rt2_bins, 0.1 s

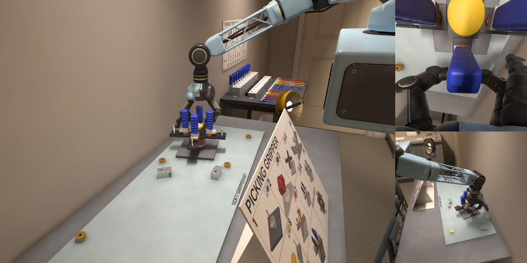R 627 -330 93, 0 2 -100, 95 30 0, 25, tips 0 -27 158, 30 99 175, 0 21 160, -30 99 175. Camera 173 515 505, 44 -79 -43, -88 -47 -4

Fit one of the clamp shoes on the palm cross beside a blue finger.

0 128 128 135 128 128 126 191 128 124 128 128 135 124 128 133 128 128 135 124
